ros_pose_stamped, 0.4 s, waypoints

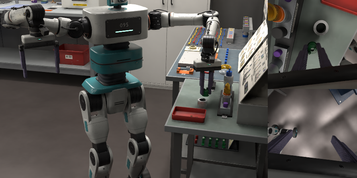R 342 -487 246, 0 0 -100, 0 -100 0, 128. L 488 288 61, 1 0 -100, -29 -96 0, 29. Base. Camera 1883 -815 771, -83 42 -37, 45 89 -1
right_pose: {position: {x: 0.3416, y: -0.4868, z: 0.2459}, orientation: {x: -1.000, y: 0.000, z: 0.000, w: 0.000}}
right_gripper: {position: 0.1280}
left_pose: {position: {x: 0.4879, y: 0.2882, z: 0.0609}, orientation: {x: -0.989, y: 0.145, z: -0.003, w: 0.002}}
left_gripper: {position: 0.0285}
base: {forward: 0.0000, left: 0.0000, turn_left: 0.000}

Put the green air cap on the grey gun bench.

right_pose: {position: {x: 0.3416, y: -0.4869, z: 0.2458}, orientation: {x: -1.000, y: 0.000, z: 0.000, w: 0.000}}
left_pose: {position: {x: 0.4811, y: 0.2865, z: 0.0211}, orientation: {x: -0.982, y: 0.190, z: -0.001, w: 0.001}}
left_gripper: {position: 0.0000}
base: {forward: 0.0002, left: 0.0000, turn_left: 0.000}
